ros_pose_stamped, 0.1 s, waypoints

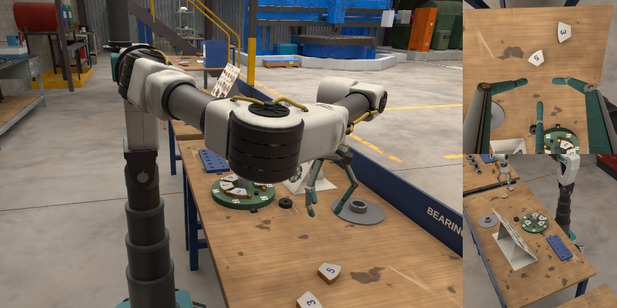R 430 -331 987, -1 1 -100, -83 56 1, 62, tips 0 -38 200, 33 19 200, -32 18 200. Base. Camera -19 -991 1434, 28 89 -37, 96 -29 1
pose: {position: {x: 0.4304, y: -0.3312, z: 0.9871}, orientation: {x: 0.467, y: -0.884, z: -0.004, w: 0.001}}
gripper: {position: 0.0622}
thumb: {thumb_x: 0.0000, thumb_y: -0.0376, thumb_z: 0.1996}
index: {index_x: 0.0331, index_y: 0.0189, index_z: 0.1999}
middle: {middle_x: -0.0317, middle_y: 0.0185, middle_z: 0.1997}
base: {forward: 0.0000, left: 0.0000, turn_left: 0.000}

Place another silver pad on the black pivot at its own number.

pose: {position: {x: 0.4415, y: -0.3973, z: 0.9471}, orientation: {x: 0.390, y: -0.921, z: -0.001, w: -0.001}}
gripper: {position: 0.0621}
thumb: {thumb_x: 0.0000, thumb_y: -0.0374, thumb_z: 0.1996}
index: {index_x: 0.0328, index_y: 0.0187, index_z: 0.1999}
middle: {middle_x: -0.0320, middle_y: 0.0186, middle_z: 0.1997}
